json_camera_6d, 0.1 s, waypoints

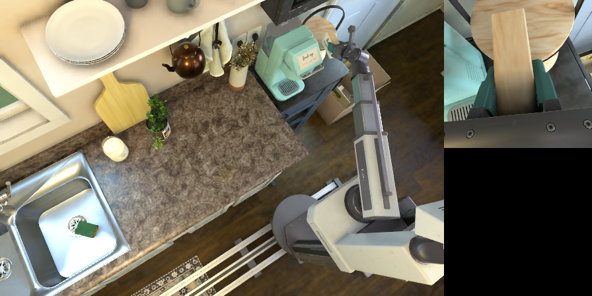R 555 -506 1429, -29 -56 78, 95 -30 14, 34. Base. Camera 2326, 4 -31 -95
{"arm": {"position": [0.555, -0.506, 1.429], "rotation": [-0.154, -0.775, -0.613, 0.945, -0.296, 0.136], "gripper": 0.034}, "base": [0.000, 0.000, 0.000]}

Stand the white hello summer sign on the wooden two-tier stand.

{"arm": {"position": [0.546, -0.536, 1.438], "rotation": [-0.152, -0.770, -0.620, 0.945, -0.297, 0.137], "gripper": 0.024}, "base": [0.000, -0.001, 0.000]}
